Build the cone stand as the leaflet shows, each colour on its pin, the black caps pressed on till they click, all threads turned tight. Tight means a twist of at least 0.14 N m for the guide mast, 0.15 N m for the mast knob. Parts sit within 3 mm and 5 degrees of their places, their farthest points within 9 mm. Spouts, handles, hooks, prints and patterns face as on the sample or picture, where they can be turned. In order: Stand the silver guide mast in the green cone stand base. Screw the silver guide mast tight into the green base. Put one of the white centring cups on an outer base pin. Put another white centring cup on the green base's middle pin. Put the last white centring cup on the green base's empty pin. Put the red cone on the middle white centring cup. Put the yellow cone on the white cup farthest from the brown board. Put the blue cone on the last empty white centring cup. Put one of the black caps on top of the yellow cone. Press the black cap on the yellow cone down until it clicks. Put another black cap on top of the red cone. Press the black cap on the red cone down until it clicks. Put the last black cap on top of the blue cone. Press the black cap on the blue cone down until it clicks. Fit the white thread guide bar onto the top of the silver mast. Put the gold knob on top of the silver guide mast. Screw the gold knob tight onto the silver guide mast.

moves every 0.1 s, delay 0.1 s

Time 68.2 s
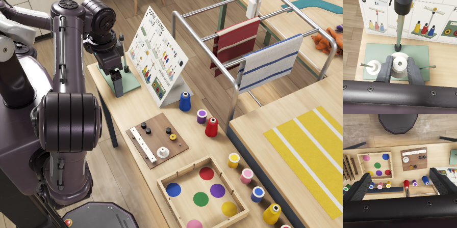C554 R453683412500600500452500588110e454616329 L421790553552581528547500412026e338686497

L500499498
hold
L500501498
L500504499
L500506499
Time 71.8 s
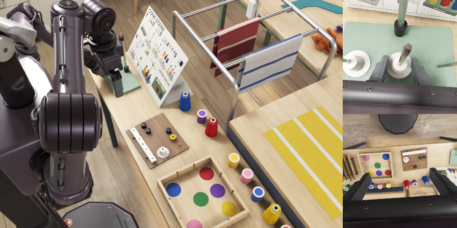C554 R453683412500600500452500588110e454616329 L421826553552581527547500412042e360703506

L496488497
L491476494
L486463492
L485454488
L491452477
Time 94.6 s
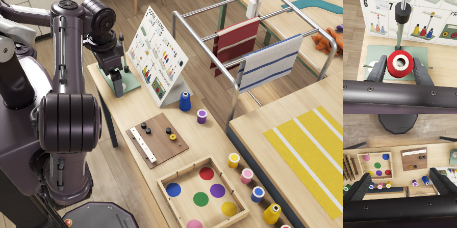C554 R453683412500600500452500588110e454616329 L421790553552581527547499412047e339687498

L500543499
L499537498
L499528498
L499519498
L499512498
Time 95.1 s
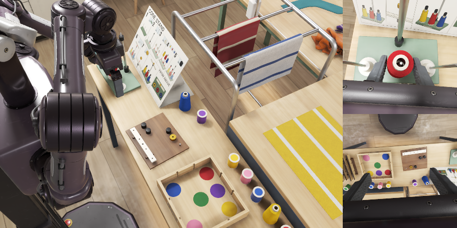C554 R453683413500600500452500588110e454616329 L421811553551581527547499412047e350694504

L499505498
hold
hold
L500499499500500500517
hold
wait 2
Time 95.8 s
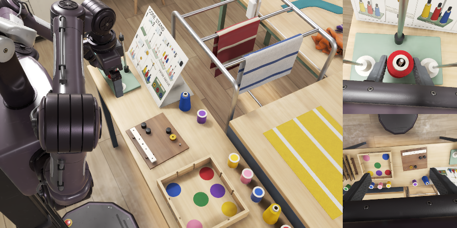C554 R453683412500600500452500588110e454616329 L421813553552581527547500412047e351695504

hold
hold
hold
hold
R507507495500507501460
R517516492499514502460
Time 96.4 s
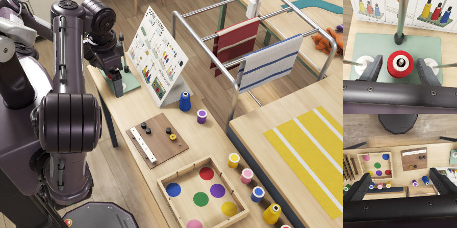C554 R453683412500600500453500588110e456616329 L421813553552581527547499412064e351695504

R529526489499523504460
R537533486499530505500
R541538484499534506500
R542539484500535506469
R542539485501536505500
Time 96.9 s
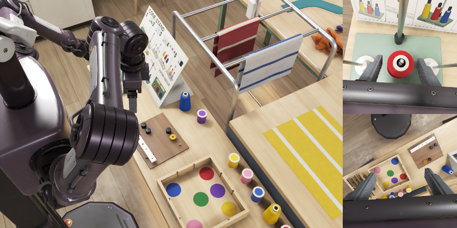C554 R472700406490599500504500600077e475626325 L422813553551581527547500412064e351695504

R542539485502536505500
R542539486503536505500
R544539486503536504500e523529481
R545538487504536504500e521532480
R545539487505536503500e522539478
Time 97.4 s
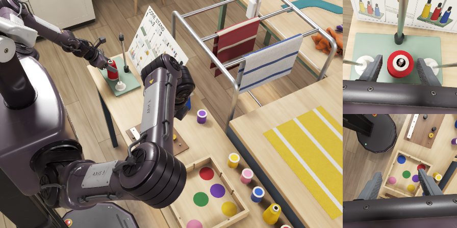C554 R496722399484598514567501574068e490643314 L421813553552581527547500412064e351695504

R545539487505536503500e520545477
R546539486506536502500e514543478
R547539486506536501500e509539480
R547537487506536500500e506536483
R547537487506536499500
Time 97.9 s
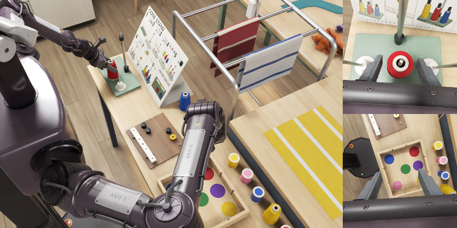C554 R522745393495595531599501514068e497666301 L421813553552581527547500412064e351695504

R548538486506536498500
R549538486507536497500 L499499499
R549537486507536497500
R550537485506536496500
R550537485505536495500e509522511
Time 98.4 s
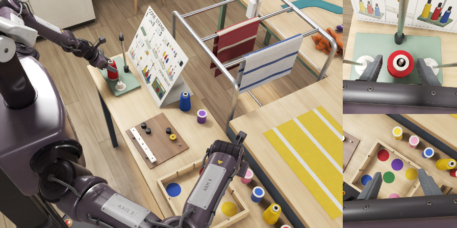C554 R548767385522591536585501447068e498678299 L421813553552581527547500412064e351695504

R549537485504536495500
R549537484504536494500
R549536484504536493500
R548536484503535493500
R545535485502533493500
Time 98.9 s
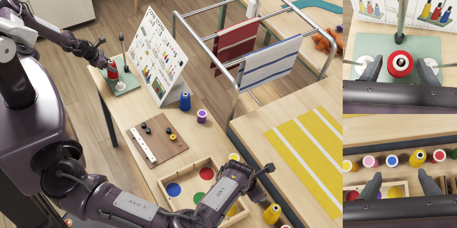C554 R575789375549586516531500405068e505691312 L421813553551581527547500412064e351695504

R540531486501531494500
R529522490500523495500
R518513495500515497500
R509505499501507498500
hold
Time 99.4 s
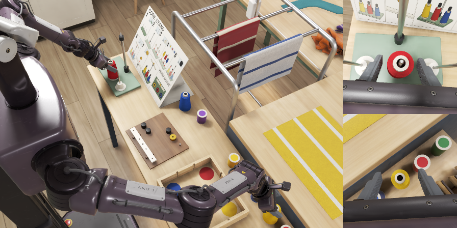C554 R592803368558581492487500401068e507703329 L421813553551581527547500412064e351695504

hold
R500498500500500500500
R500499500
hold
hold
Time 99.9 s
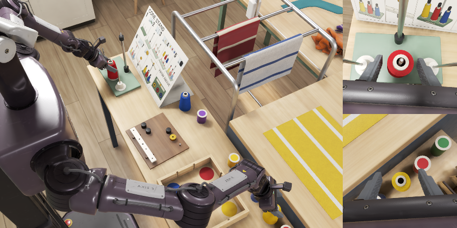C554 R592803369558581492487500401068e507703329 L421813553552581527547500412064e351695504

hold
hold
R498499499
hold
hold
hold
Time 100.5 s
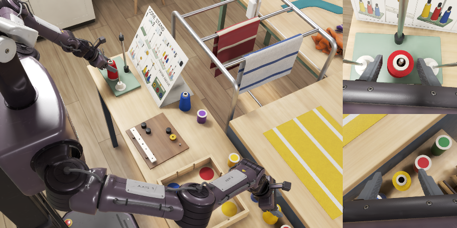C554 R592803369558581492487500401068e507703329 L421813553552581527547500412064e351695504

R499510498
R498521497
R498528498
R499529499
R499523499
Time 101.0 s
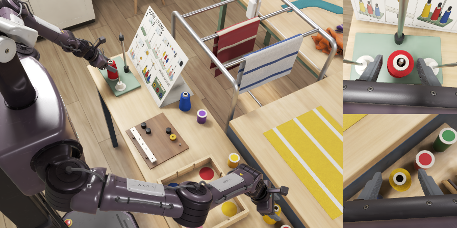C554 R592814369558581492487500401068e505711335 L421813553552581527547500412064e351695504

R499514499
R499506498
hold
hold
R498499498500500500472
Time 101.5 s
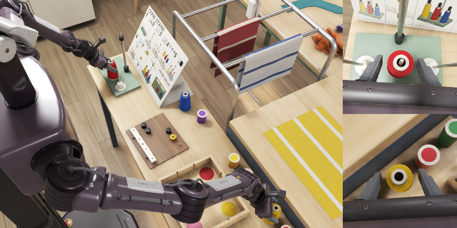C554 R592818369558581492487500401068e504714337 L421813553552581527547500412064e351695504

hold
R499499499
hold
hold
hold
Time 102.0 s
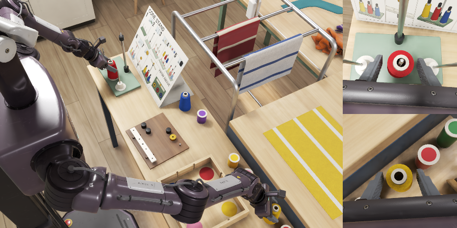C554 R592818369558581492487500401047e504714337 L421813553552581527547499412064e351695504

hold
hold
R499500498500500500491
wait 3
R499489499 L500489499
R499476499 L499476498
R498459499e507472482 L497462496
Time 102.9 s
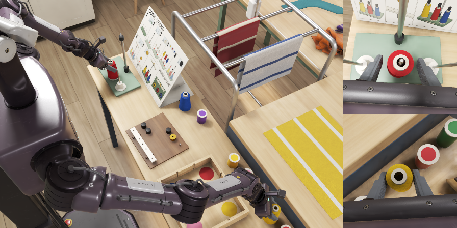C554 R592815369558581492487500401046e505710334 L421810553551581527547499412064e348692503

R491451500e506466477 L492457490500500501500
R475455506500498500500e503469475 L480469476499500502500e468486480
R458466512500496500500e500475475 L468489462498500504500
R449474516500496500500e498484479 L463503455497500505500
R446479517500496500500e497490485 L462510454497500505500
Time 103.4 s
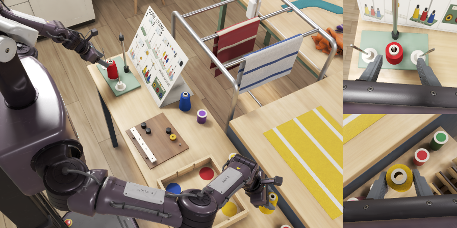C554 R578794373559581495491500400046e506695319 L411796541548584526548500412064e331684492

R446481518500495500500 L462512455497500505500
R445482518500495500500 L463512455498500505500
R445482518500496500500 L465511457498500505500
R445482517500496500500 L468509462498500504500
R448483516500496501500 L476506472498500503500
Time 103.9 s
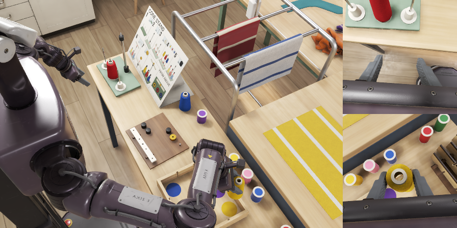C554 R548783383559581500499500400046e506692315 L391803517539589522548501412064e324677484

R454484515500496501500e504496516 L485504482
R466489511500497500500e504495517 L493502491499500501500
R477493507500498500500e504493515 L498500497
R488497503
L500499498
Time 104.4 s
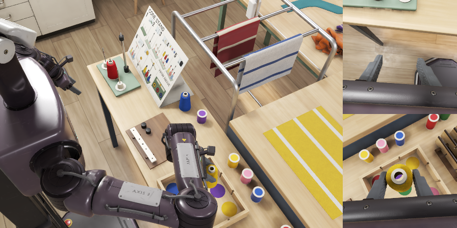C554 R529777389559581504505501400046e508690322 L385804511537591520548500412064e323676482

hold
hold
hold
B500503501
B500508502
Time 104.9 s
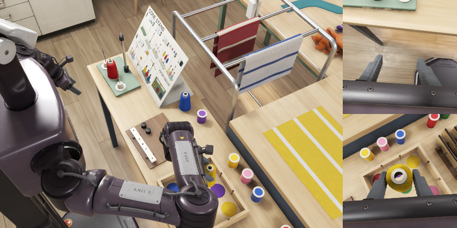C554 R529777389558581503505501400046e507690322 L385804510537591520548500412064e323676483

B501515503
B501521505
B502526507
B502531508
B502536509
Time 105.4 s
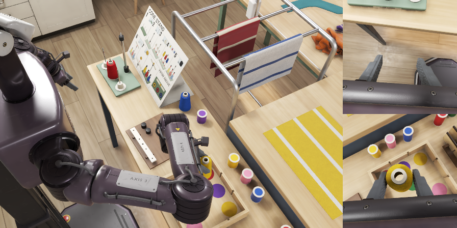C554 R524777401558581505507501400046e503690336 L378804520537591521549500413064e315676492

B502541510
B502545511
B502548511
B502552512
B503555514
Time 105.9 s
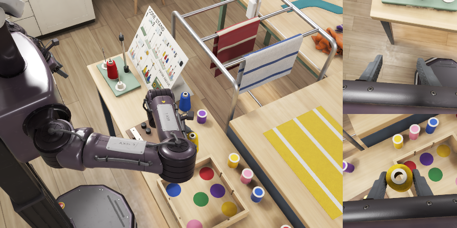C554 R512777428558581507511501401046e493690363 L362804541536591522553500415064e299676512

B503557515
B503559515
B502560514
B502561514
B503561515
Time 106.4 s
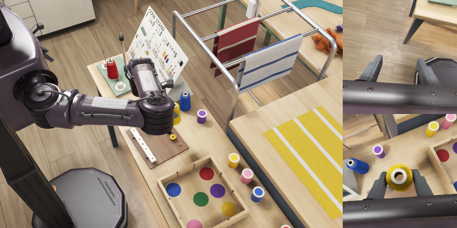C554 R494777464558581510516500401046e479690398 L338804568534591524557500418064e277676536

B503560515
B502559515
B502558514
B503555513
B503552513
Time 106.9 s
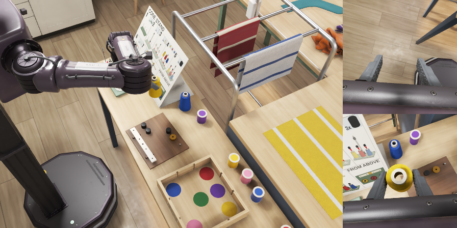C554 R474777499557581513522500402046e463690432 L312804594533591526562500422064e253676558

B502550512
B502546511
B502541510
B502537510
B502532508
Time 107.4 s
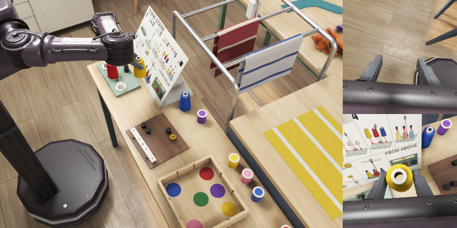C554 R457777526557581516526500404046e450690457 L291805614532591528565500424064e235676574

B502527506
B501521505
B500516504
B500510503
hold
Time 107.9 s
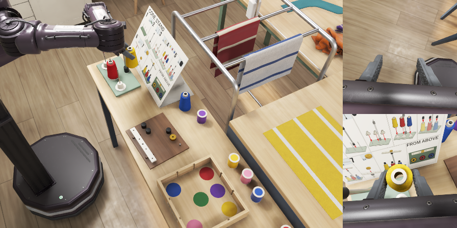C554 R449777538556581517528500404046e444690468 L281804623531591528567500426064e226676581

hold
hold
hold
hold
hold
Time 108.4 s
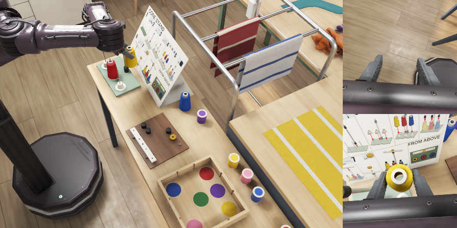C554 R449777538556581517528501404046e444690468 L281804622531591529567500426064e226676581

hold
hold
hold
R492495496e501494506
R482490496e499486515
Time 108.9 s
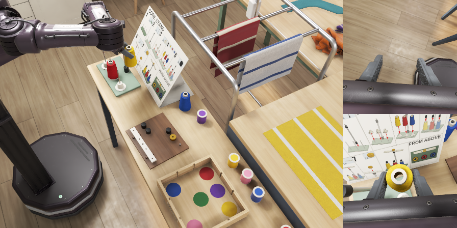C554 R448777538556581517528501404046e444689469 L280804623531591528567500426064e226676581

R469488503500499500500e496478534
R459489513500498500500e489470552
R458496526500498500500e480470565
R462503536499497500500e470477570
R464507541499497500500e463481566
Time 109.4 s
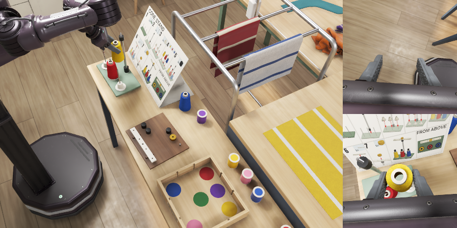C554 R430773546556581519531501405046e435675497 L280804623531591528567500426064e226676581

R466508542500497500500e460485557
R469507539501496500500e464495544
R472506533501496500500
R479504524
R487502515500499501500
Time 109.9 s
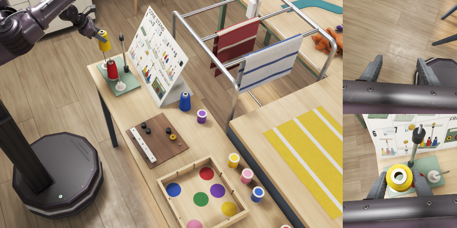C554 R413777568555581522537500407046e418674520 L280804623531591528567500426064e226676581

R494501506
R498500501500499500500
hold
hold
R500501498
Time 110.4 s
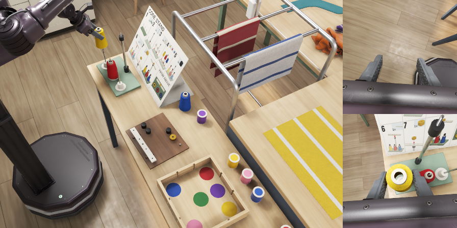C554 R410778571554581522538500407046e417674521 L280804623531591528567500426064e226676581

R501504498501500499500
R501507498
R500510498
R500511498
R500514498
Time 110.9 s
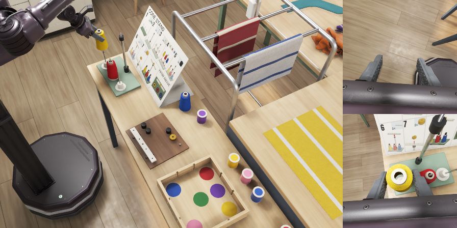C554 R411782571555581523538500407046e416678522 L280804623531591528567500426064e226676581

R500524498
R500534499
R499541499e496534505
R500543499e501542499
R500538498e503542494
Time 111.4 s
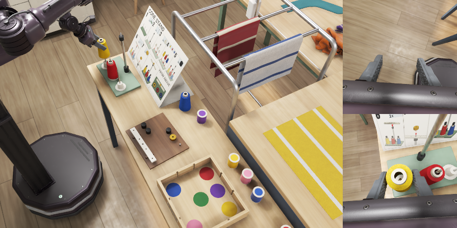C554 R411800571555581522538500407046e415694524 L280804623531591528567500426064e226676581

R500529498e502534493
R500520498e501524494
R499513498e500515496
R499506499
hold
